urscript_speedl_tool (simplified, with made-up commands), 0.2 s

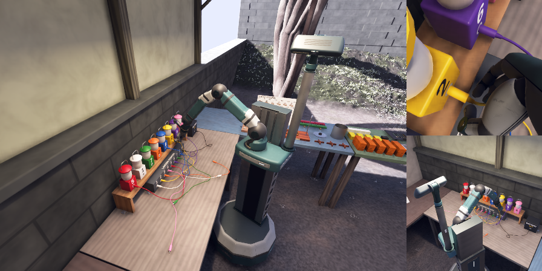R -210 847 1320, -57 73 -37, 24 58 78, 6, tips 17 32 107, 18 62 108, 6 44 74. Base. Camera 1752, 1 51 86, 100 -2 0

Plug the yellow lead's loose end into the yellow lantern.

speedl(in_tool([0.006, 0.000, 0.000, 0.00, 0.00, 0.00]), a=5)
rq_move(248)
set_thumb([0.000, 0.000, 0.000])
set_index([0.006, -0.016, 0.001])
set_middle([0.000, 0.000, 0.000])
set_base([0.000, 0.000, 0.00])
